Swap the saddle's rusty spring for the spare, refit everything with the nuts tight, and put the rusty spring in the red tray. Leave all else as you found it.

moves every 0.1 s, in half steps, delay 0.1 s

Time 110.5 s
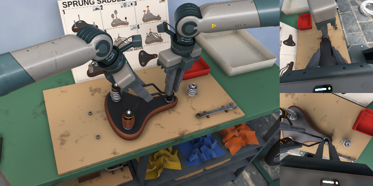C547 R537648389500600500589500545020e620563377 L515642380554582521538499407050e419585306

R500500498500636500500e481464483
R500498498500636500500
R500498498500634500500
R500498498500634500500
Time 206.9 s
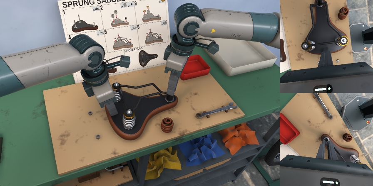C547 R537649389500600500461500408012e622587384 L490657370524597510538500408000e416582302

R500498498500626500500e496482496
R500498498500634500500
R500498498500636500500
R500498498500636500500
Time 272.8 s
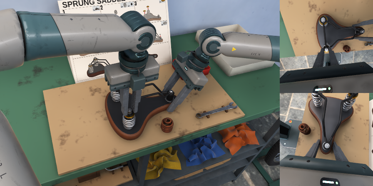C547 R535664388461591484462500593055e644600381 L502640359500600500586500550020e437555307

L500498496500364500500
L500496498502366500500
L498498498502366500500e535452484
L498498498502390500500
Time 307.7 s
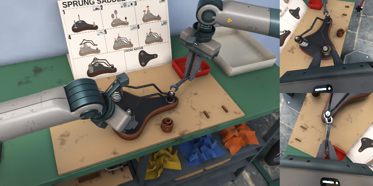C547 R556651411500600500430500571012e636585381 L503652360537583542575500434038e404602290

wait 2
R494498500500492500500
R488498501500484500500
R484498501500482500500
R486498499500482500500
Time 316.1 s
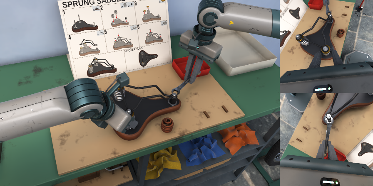C547 R556651407500600500425500566012e637584381 L503652360537582542575500434037e404602290

R505496492500506500500
R505496490500508500500
R505498486500512500500
R505498482500514500500
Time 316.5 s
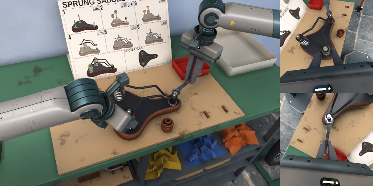C547 R557651406500600500426500568012e638584380 L503652360537582542575500434037e404602290

R503498478500514500500
R499498478500514500500
R498498476500512500500
R495498478500510500500
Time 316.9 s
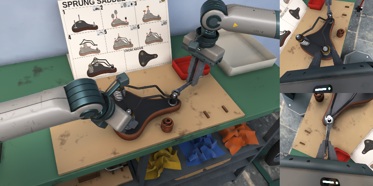C547 R558651404500600500432500574012e639584380 L503652360538582542575500434037e404602289

R499498486500508500500
R500498494
hold
hold
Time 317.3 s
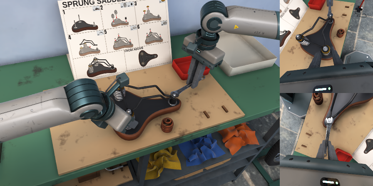C547 R557651401501600501436500577012e640584380 L503652360537582543575500434037e404602290

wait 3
R503498490500510502500
R507498484500520502500
R512498475500532502500
R514498467498540500500
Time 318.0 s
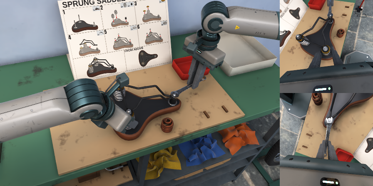C547 R558651400500600501441500581012e641583379 L503652360538582543575500434037e404603289

R512498463498550502500
R509498458498554502500e512490493
R505498458498554502500
R501498456498554502500
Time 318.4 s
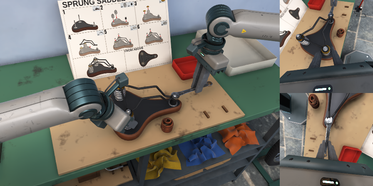C547 R561651395501600501459500591012e644583378 L503652360538582542574500433037e404603289

R495498456500556502500
R491498455500556502500
R487498455500556502500
R485498455500556504500
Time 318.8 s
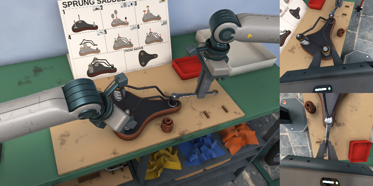C547 R563651388501600501486500599013e646581377 L502652360537582542575500434037e403603289

R483498457500556504500e490486499
R481498457498556504500e490484499
R477498458498554504500
R475498460500554504500
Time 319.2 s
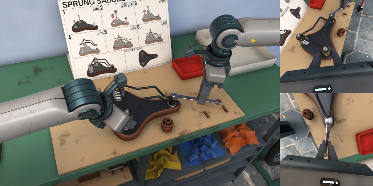C547 R563651382502600501515499599013e646578376 L502652359537583543575500434037e403603288

R472498462500554506500
R470498462500554506500
R468498464500554506500
R466498466500554506500
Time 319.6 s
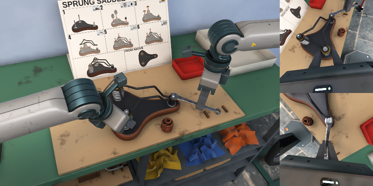C547 R561651375503600500542499591012e643576376 L501652360537583543576500435037e403602289

R462498467500554506500e470482504
R460498469500554506500e466480504
R458498471500554506500e464480504
R458496473500554506500
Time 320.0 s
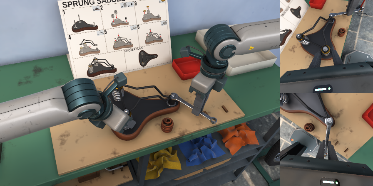C547 R557651370503600500566498575012e639573376 L501652360537583543576500435037e403602289

R459496479500548506500
R463496484500540506500
R471496490502528506500
hold
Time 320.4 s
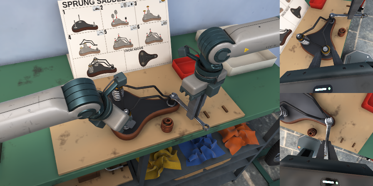C547 R553651366503600499583498556012e634570377 L501652360536583543576500435037e403602289

hold
hold
hold
R494498506500502506500
R501498508500496506500
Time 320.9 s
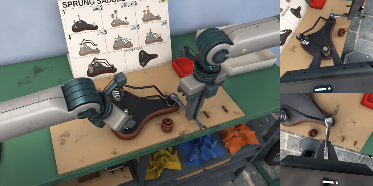C547 R552651365503600500585498552012e633569377 L501652360536583543576500435037e403602289

R511498511500490506500
R515498511502488506500
R513496509502490504500
R510496503
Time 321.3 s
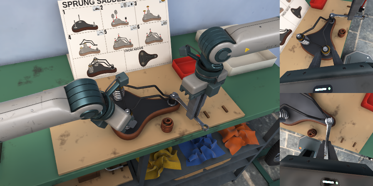C547 R553651367501600499583500556012e636571377 L502652360536583543577500436037e404602290

R512496495
R519496487
R525496484
R525498484
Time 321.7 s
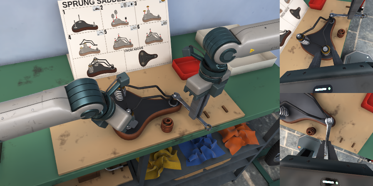C547 R556651366500600500581500559012e640571376 L503652360537582543575500434037e404602290

R519498489
hold
hold
hold
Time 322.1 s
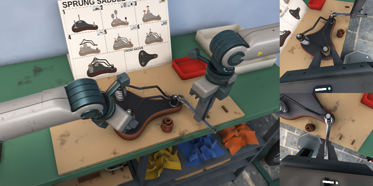C547 R559651364500600500581500559012e642572375 L503652360537582543575500434037e404602290

R500498498
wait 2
R500476498
R500450500500498500500e501474488
R493416508500492500500e499460484
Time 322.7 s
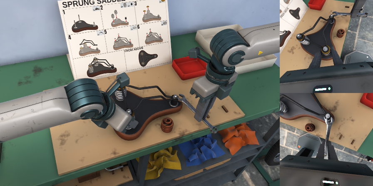C547 R559649364500600500581500559012e642571375 L503652360537582543575500434037e404602290

R485402519500478500500e491460485
R463422548500446500500e468482504
R443456576500414500500e444510522
R430484598500394500500e428530535
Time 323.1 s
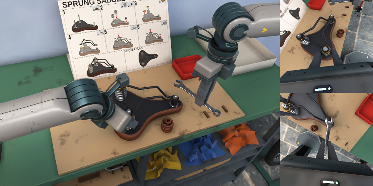C547 R555635369500600500568500573012e641565373 L503652360538582543575500434037e404603290

R423496605502386500500e419538537
R423500605502386502500e418536533
R423500603502386502500
R422500597502386502500
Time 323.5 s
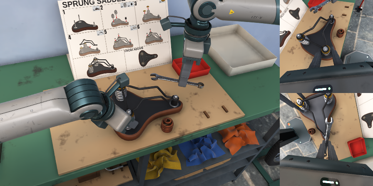C547 R542634387501600499508501600012e628570379 L503652360538582543575500434037e404603290

R416500589504386502500
R407500576504384502500
R398500564504380502500
R387500545504378500500
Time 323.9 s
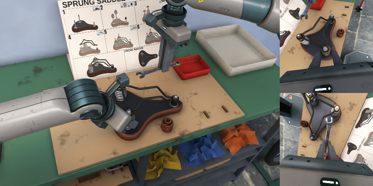C547 R527634403500600499443501582012e612576383 L503652360538582543575500434037e404603290

R378500528502376500500
R371500514502378500500
R366500501502380502500
R366500495504382502500
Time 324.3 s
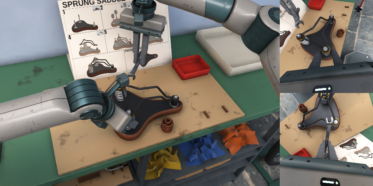C547 R506634408501600499403501523012e588580382 L503652360538582543575500434037e404602290

R368498492504386502500
R376500490502390502500
R386502491502398502500
R410512492502420502500
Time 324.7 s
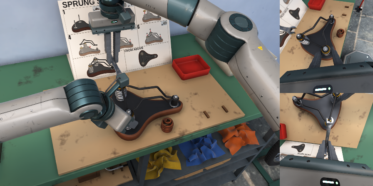C547 R484634407500600499410500457012e563582375 L503652360538582543575500434037e404602290

R442528496504448502500
R472538498504474500500
R494540500
R500530498
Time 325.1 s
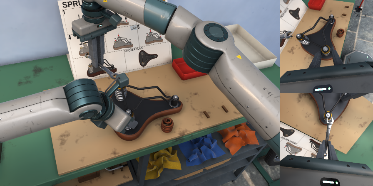C547 R473639407500600500427500432012e548585367 L503652360538582543575500433037e404602290

hold
hold
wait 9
R508498499
hold
